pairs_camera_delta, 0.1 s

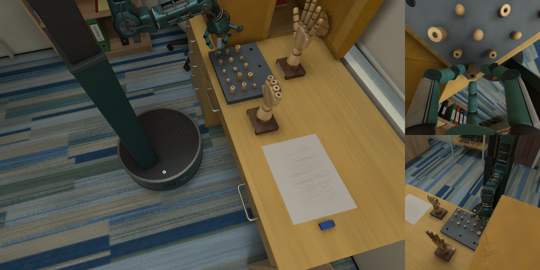R 66 -382 999, 3 48 88, -83 50 -25, 36, tips 0 -26 153, 23 13 152, -23 13 152. Base. Camera 1512, -3 -48 -87

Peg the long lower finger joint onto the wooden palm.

position x=+0 y=+3 z=+5 rotation rx=+0.0 ry=+0.1 rz=-0.1 grip=-8 thumb thumb_x=+0 thumb_y=+5 thumb_z=+0 index index_x=-4 index_y=-2 index_z=+0 middle middle_x=+4 middle_y=-2 middle_z=+0 | base forward=+0 left=+0 turn_left=+0.0
